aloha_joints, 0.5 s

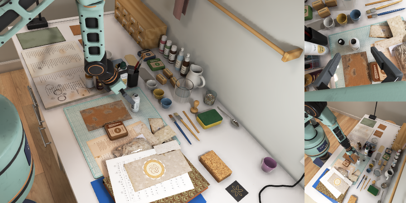R joints 0 48 12 125 -152 29 -21, 564 70 112, 55 -3 -84, -5 -100 0, 80. Torso joints 207. Camera 167 -633 883, 43 57 -70, 86 -49 12
[0.000, 0.837, 0.208, 2.182, -2.647, 0.506, -0.371, 1.00, 0.207]

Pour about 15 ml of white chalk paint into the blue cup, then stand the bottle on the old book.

[0.024, 0.864, 0.229, 2.159, -2.639, 0.505, -0.400, 1.00, 0.206]
